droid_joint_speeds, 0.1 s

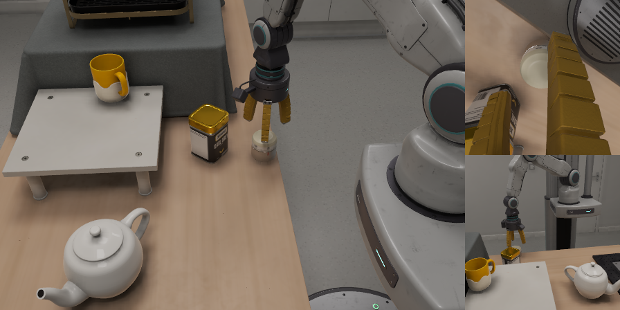R joints 61 59 102 19 70, 266 -372 92, 0 0 -100, -76 65 0, 76. Torso joints 583. Camera 411 443 753, -6 -73 -68, -100 7 1

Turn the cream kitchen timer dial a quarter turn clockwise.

[0.00, 0.16, -0.09, -0.07, 0.00, 0.25, -0.001]
